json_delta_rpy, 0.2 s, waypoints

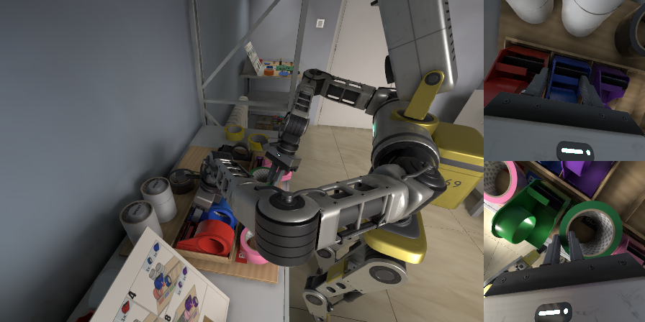R 358 106 101, 16 30 -94, 88 -47 0, 17. L 527 305 74, 36 10 -93, 30 -96 1, 60. Base. Camera 202 659 605, 36 -72 -59, -89 -45 1

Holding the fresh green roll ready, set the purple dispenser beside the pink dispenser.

{"right": {"position": {"x": 0.0, "y": 0.0, "z": 5.5}, "grip": 0.00}, "left": {"position": {"x": -1.5, "y": -0.5, "z": 5.0}, "rotation": {"roll": -0.1, "pitch": 0.0, "yaw": 0.0}}}
